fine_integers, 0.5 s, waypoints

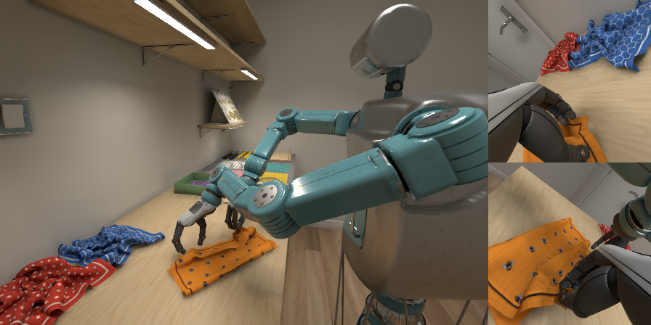R 477 -88 823, 1 2 -100, 48 88 2, 0, tips 15 43 122, 21 56 124, 4 57 124. L 593 44 817, 2 2 -100, -64 -77 -3, 44, tips 15 -17 124, 21 -76 126, 4 -76 125. Base. Camera 308 655 1220, 20 -96 -22, -98 -20 1
47696,-8822,82326,7757,30361,311,0,1517,4254,12162,2098,5646,12410,444,5716,12374,59297,4425,81667,-29290,10638,-139,4377,1508,-1738,12387,2148,-7595,12566,423,-7635,12518,0,0,0

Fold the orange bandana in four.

47690,-8840,82316,7762,30362,310,0,1617,4781,11971,2071,5244,12279,444,5661,12356,59309,4436,79836,-29286,10664,-144,4368,1527,-1749,12389,2151,-7578,12565,443,-7691,12530,10,4,1
